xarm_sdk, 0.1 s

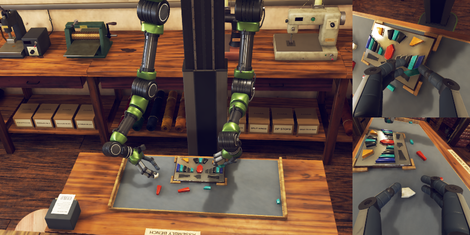R 482 -226 919, 29 79 -54, 95 -17 25, 41, tips 0 -30 145, 12 28 147, -12 29 147. L 449 96 946, -29 -42 -86, -26 90 -35, 28, tips 0 23 145, 12 -20 146, -12 -23 146. Base. Camera 1913 122 2356, -78 -12 -61, -10 99 -7
right.set_servo_cartesian([482.1, -226.4, 918.7, 155.4, -53.4, 99.8])
right.set_gripper_position(279)
right.move_thumb(0.0, -30.1, 145.2)
right.move_index(11.5, 28.2, 146.7)
right.move_middle(-11.5, 28.6, 146.8)
left.set_servo_cartesian([448.7, 95.8, 946.2, -157.6, -21.6, -172.3])
left.set_gripper_position(186)
left.move_thumb(0.0, 23.1, 145.3)
left.move_index(11.5, -20.1, 145.7)
left.move_middle(-11.5, -23.0, 146.4)
base.move(0.0, 0.0, 0.0)

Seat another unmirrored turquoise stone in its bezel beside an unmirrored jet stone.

right.set_servo_cartesian([482.2, -226.4, 918.2, 155.5, -53.2, 99.7])
right.set_gripper_position(276)
right.move_thumb(0.0, -30.8, 145.5)
right.move_index(11.5, 27.9, 146.6)
right.move_middle(-11.5, 28.7, 146.7)
left.set_servo_cartesian([441.2, 88.5, 944.4, -164.9, -24.7, -198.5])
left.set_gripper_position(160)
left.move_thumb(0.0, 20.2, 144.4)
left.move_index(11.5, -19.8, 145.5)
left.move_middle(-11.5, -20.0, 145.7)
base.move(0.2, -0.2, 0.0)
